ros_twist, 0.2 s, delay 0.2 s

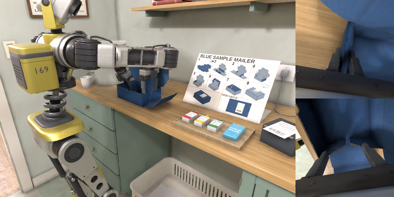R 467 -84 946, -2 0 -100, 100 0 -2, 82. L 492 130 913, 43 0 -90, -1 -100 0, 21. Base. Camera -281 -837 1304, 65 67 -36, 71 -70 -2

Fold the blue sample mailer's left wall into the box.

right_twist: {linear: {x: 0.001, y: -0.002, z: 0.002}, angular: {x: 0.00, y: 0.00, z: 0.00}}
right_gripper: {position: 0.082}
left_twist: {linear: {x: 0.002, y: 0.019, z: -0.026}, angular: {x: -0.02, y: -0.01, z: 0.00}}
left_gripper: {position: 0.009}
cmd_vel: {linear: {x: 0.000, y: 0.000}, angular: {z: 0.00}}
